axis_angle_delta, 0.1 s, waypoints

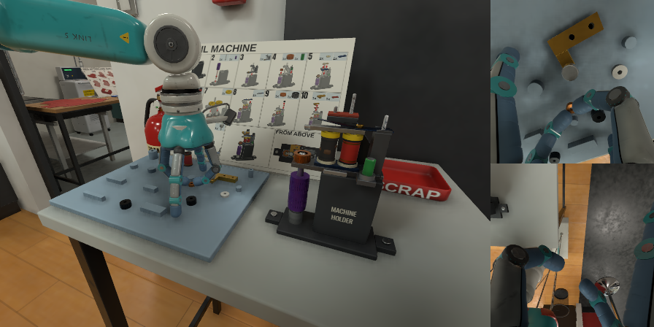R 403 -251 252, 0 0 -100, -69 -73 0, 27, tips 0 -20 111, 94 0 110, 0 20 111, -94 0 110. L 441 248 24, -1 -1 -100, 30 -96 1, 6, tips 0 10 111, 76 0 122, 0 -10 111, -75 0 122. Base. Head 22 24. Camera 162 35 216, 85 34 -41, 37 -93 0

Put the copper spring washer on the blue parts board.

right position: 0.0 0.0 0.0; gripper: 2.7; thumb: 0.0 -0.1 0.0; index: 0.3 0.0 -0.3; middle: 0.0 0.0 0.0; ring: -0.2 0.0 -0.2
left position: 0.0 -0.1 -0.2; rotation: 0.94 0.35 -0.03 0.2; gripper: 0.0; thumb: 0.0 -0.3 -0.2; index: 0.1 0.0 -0.1; middle: 0.0 0.5 -0.3; ring: -0.1 0.0 0.0
base: 0.0 0.0 0.0
head: -0.2 -0.5
